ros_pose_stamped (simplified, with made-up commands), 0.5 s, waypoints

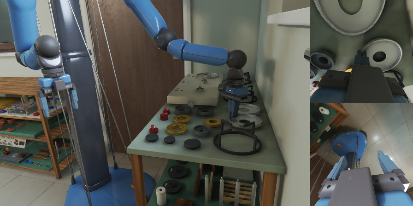R 216 -220 129, 0 0 -100, 0 -100 0, 94. L 599 326 26, 0 0 -100, 97 -24 0, 3. Base. Camera 1010 -464 384, -71 63 -32, 68 73 -7
right_pose: {position: {x: 0.2157, y: -0.2200, z: 0.1286}, orientation: {x: 1.000, y: 0.000, z: -0.001, w: 0.000}}
right_gripper: {position: 0.0940}
left_pose: {position: {x: 0.5986, y: 0.3261, z: 0.0264}, orientation: {x: 0.787, y: 0.617, z: -0.002, w: 0.001}}
left_gripper: {position: 0.0033}
base: {forward: 0.0000, left: 0.0000, turn_left: 0.000}

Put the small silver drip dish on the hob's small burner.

right_pose: {position: {x: 0.2152, y: -0.2199, z: 0.1288}, orientation: {x: 1.000, y: 0.000, z: 0.000, w: 0.000}}
left_pose: {position: {x: 0.4760, y: 0.4187, z: 0.1158}, orientation: {x: 0.814, y: 0.580, z: 0.002, w: 0.000}}
left_gripper: {position: 0.0003}
base: {forward: 0.0000, left: -0.0001, turn_left: 0.000}
